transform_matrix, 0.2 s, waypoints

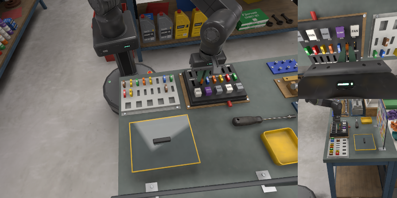R 570 329 68, 0 0 -100, -12 -99 0, 8. Base. Camera 926 81 588, -52 3 -86, 21 97 -9
matrix: 0.992 -0.123 -0.003 0.570 -0.123 -0.992 -0.003 0.329 -0.003 0.004 -1.000 0.068; gripper: 0.008
base: 0.000 0.000 0.000

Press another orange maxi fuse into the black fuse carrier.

matrix: 0.992 -0.123 -0.003 0.571 -0.123 -0.992 -0.003 0.329 -0.003 0.003 -1.000 0.059; gripper: 0.000
